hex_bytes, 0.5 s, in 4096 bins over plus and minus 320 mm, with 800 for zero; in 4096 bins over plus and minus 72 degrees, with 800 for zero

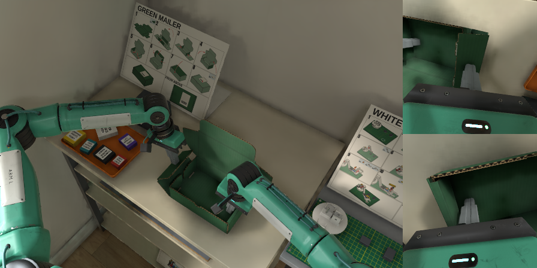R 86 1081 561, -12 99 8, -80 -14 58, 0. L -87 997 688, 20 97 -15, -78 25 57, 0. Base. Camera 1896, 0 78 62, 100 0 0

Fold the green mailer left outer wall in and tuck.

8007F7826800800800FFF8006CE85D800800800FEB800800800
